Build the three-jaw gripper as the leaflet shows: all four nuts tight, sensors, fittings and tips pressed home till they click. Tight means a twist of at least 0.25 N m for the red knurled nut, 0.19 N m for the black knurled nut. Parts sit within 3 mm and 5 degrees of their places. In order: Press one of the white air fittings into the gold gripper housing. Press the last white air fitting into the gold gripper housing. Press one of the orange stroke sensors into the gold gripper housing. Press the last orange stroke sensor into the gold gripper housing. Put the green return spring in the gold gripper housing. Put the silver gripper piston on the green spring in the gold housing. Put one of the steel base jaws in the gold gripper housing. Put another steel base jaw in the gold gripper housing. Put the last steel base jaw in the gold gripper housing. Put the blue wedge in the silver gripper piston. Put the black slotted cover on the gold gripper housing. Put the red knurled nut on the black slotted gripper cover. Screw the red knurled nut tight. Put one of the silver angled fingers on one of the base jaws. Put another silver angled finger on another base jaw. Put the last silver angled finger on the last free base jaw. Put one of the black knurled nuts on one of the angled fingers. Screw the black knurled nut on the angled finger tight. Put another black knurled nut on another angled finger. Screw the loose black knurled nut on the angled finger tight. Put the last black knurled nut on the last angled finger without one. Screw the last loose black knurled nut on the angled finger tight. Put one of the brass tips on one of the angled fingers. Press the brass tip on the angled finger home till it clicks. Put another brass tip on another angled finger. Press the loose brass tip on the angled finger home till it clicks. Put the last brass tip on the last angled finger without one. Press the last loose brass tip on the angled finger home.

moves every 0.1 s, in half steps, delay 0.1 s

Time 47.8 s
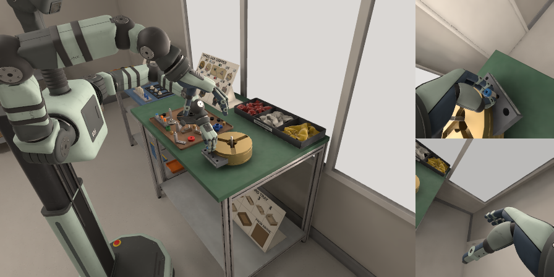C532 R493570400500600500600500505081t513490603i518589604m503589605r489590602e402524378 L491668495503600496448505585008t513476604i520454605m505457604r491464547e429595559

Lm500502499
Lt501487496i497512495m500503498
L496500499
hold
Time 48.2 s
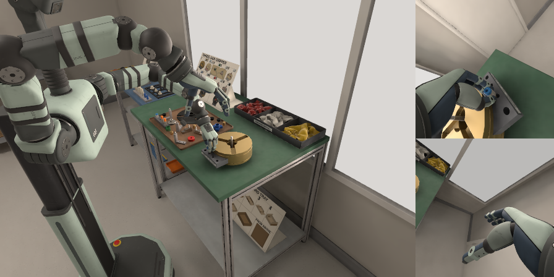C532 R494570400500600500600500505081t513490603i518589604m503589605r489590602e401524378 L491668495502600497448504585007t513474605i522454606m505456605r491464547e429594559

hold
L496496499t503491497i495510496m500502499
L498492499
L497490501
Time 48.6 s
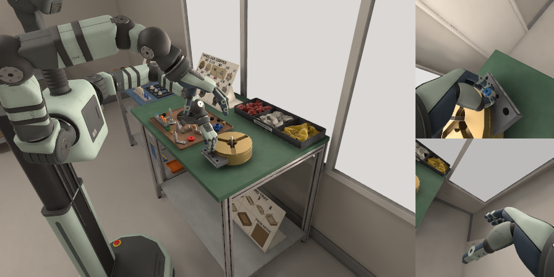C532 R493570400500600500600500505081t513490603i518589604m503589605r489590602e401524378 L491667495502600497448504585008t512475604i521454606m505456605r491464547e429594559

L497492501t503489497i497510496m500501499
hold
L498498499
hold
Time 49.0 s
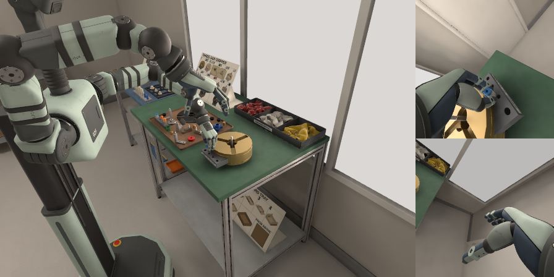C532 R493570400500600500600500505081t513490603i518589604m503589605r489590602e401524378 L491666495502600497448504585008t513476604i520454606m505456604r491464547e429593560

L498500499499500504500
L500504500494500513500
L501508503488500517500
L501512503491500514500
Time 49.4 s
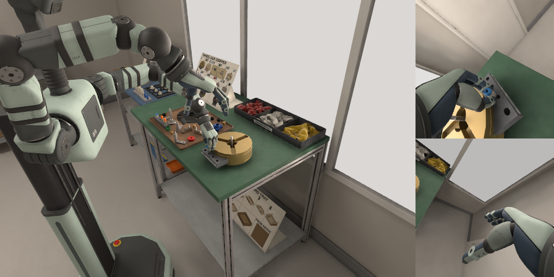C532 R493570400500600500600500505081t513490603i518589604m503589605r489590602e401524378 L491667495498600494447504585008t513476604i520454606m505456604r491464547e430594559

L500512500t501489497
L496510499
L496514501t501488497m500500501
L497518501t501486496i498511495m500501500
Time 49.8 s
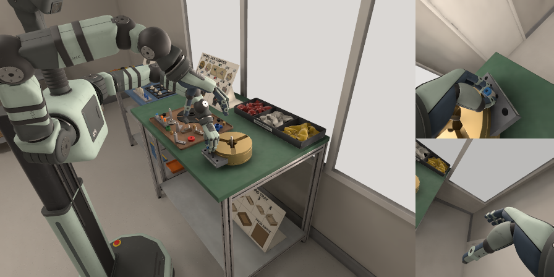C532 R493570400500600500600500505081t513490603i518589604m503589605r489590602e401524378 L491668495492599490447504585008t513476604i520454606m505457604r491464547e431595557

L500500500t501485496i498512495
L498498499
hold
Lm500502499
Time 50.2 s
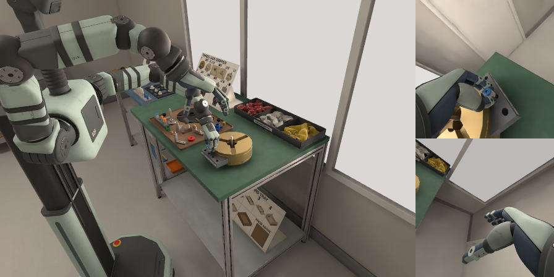C532 R493570400500600500600500505081t513490603i518589604m503589605r489590602e402525378 L491668495492599490447504585007t512475604i521455606m505456604r491464547e431595557

hold
hold
L497500501
L497496501
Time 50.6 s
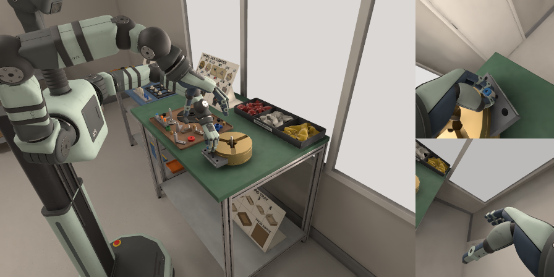C532 R493570400500600500600500505081t513490603i518589604m503589605r489590602e401524378 L491668495492599491447504585007t512475604i522455606m505456605r491464547e431595557

L497490501
L498488499t504488497
Lt504490497i496509496m500502499
hold
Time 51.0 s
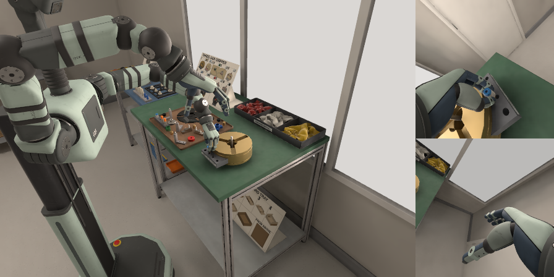C532 R493570400500600500600500505081t513490603i518589604m503589605r489590602e401524378 L491667495492599491447504585007t512475604i522455606m505455605r491464547e431594558

hold
hold
L497502501499500504500
L497504501495500509500
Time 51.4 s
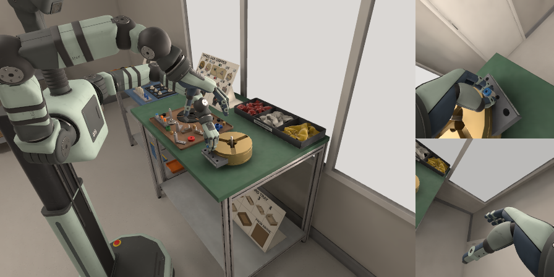C532 R493570400500600500600500505081t513490603i518589604m503589605r489590602e401524378 L491667495492599491447504585008t513475604i520454606m506456604r491464547e431594558

L497504501494500511500
hold
L498502499
L496506499
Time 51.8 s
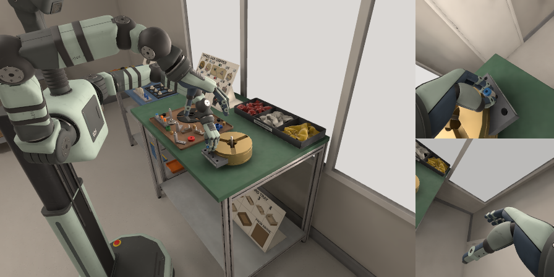C532 R493570400500600500600500505081t513490603i518589604m503589605r489590602e401524378 L491668495486598488447503585008t513475604i520454606m506456604r491464547e432594556

L496510499
L498512499
L497498501t502488497m500500501
Lt502486497i497510496
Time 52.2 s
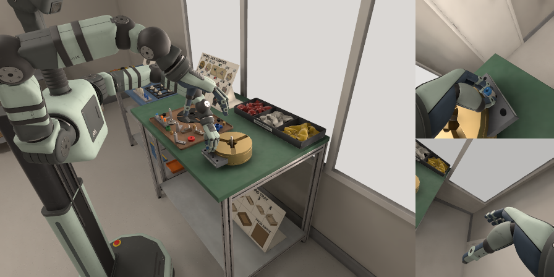C532 R493570400500600500600500505081t513490603i518589604m503589605r489590602e401524378 L491669495487598487447504585008t514476604i520454606m505457604r491464547e432595556

hold
Lt502487497m500502500
hold
hold
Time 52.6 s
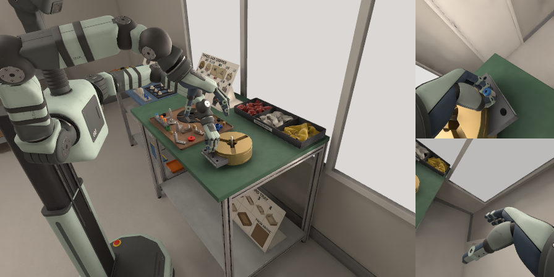C532 R494570400500600500600500505081t513490603i518589604m503589605r489590602e401524378 L491669495486598488447503585008t514475605i519453606m505456605r491464547e432595556

Lt501490497m500501499
L500500500
L500504500t500490497
L499508502i499510496
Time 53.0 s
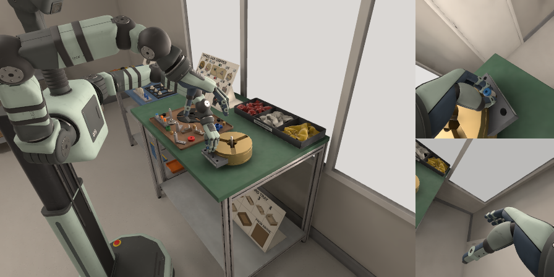C532 R493570400500600500600500505081t513490603i518589604m503589605r489590602e401524378 L491668495486598488447503585009t514476605i519453606m505456605r491464547e432595556

L499510502
L497510501
L498510499t501488497i497510496m500502499
L498512499t501486496i497511496
